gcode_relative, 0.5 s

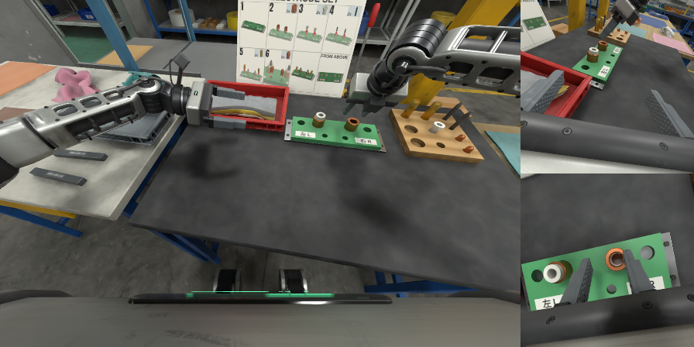R 542 -271 905, 46 -8 -88, -17 -98 0, 42. L 504 51 938, 7 -98 -21, -100 -7 0, 110. Base. Head 0 55. Camera 112 0 1206, 58 0 -82, 0 -100 0

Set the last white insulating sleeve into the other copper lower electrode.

T1 G91 G1 X-8.7 Y-94.9 Z2.4
